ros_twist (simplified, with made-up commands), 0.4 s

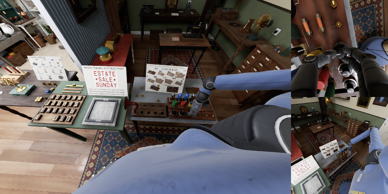R 360 -571 83, 0 -10 -99, -75 66 -7, 14, tips 0 -19 176, 15 19 178, -15 17 177. Base. Head -20 54. Camera 121 -35 890, 55 -19 -82, -34 -94 -1

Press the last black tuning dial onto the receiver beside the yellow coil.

twist: {linear: {x: 0.000, y: 0.003, z: -0.024}, angular: {x: 0.00, y: 0.00, z: 0.00}}
gripper: {position: 0.000}
thumb: {thumb_x: 0.000, thumb_y: 0.000, thumb_z: 0.000}
index: {index_x: 0.000, index_y: -0.003, index_z: 0.000}
middle: {middle_x: 0.000, middle_y: -0.002, middle_z: 0.002}
cmd_vel: {linear: {x: 0.000, y: 0.000}, angular: {z: 0.000}}
head: {pan: 0.00, tilt: 0.00}
